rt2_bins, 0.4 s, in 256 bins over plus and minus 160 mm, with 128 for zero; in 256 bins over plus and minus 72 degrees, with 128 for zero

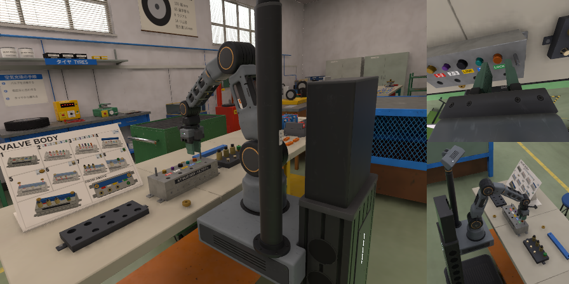R 450 -58 974, 1 0 -100, 2 -100 0, 28. Base. Camera -321 617 1262, 67 -70 -24, -73 -68 -7

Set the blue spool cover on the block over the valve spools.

0 149 95 140 128 131 143 123 128 128 128
